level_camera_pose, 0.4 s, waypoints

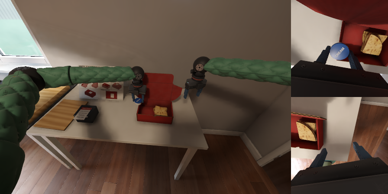R 305 435 563, 0 100 0, 97 0 24, 84. L -53 500 593, -1 100 0, 98 1 -19, 57. Base. Head 5 38. Camera 639, 0 62 78, 100 0 0
R576609391500600500597500524084 L487625398499600500598501481057 B500500500 E500500

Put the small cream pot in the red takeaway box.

R577609391500600500597500524084 L503627399500600500599500486054 B500500501
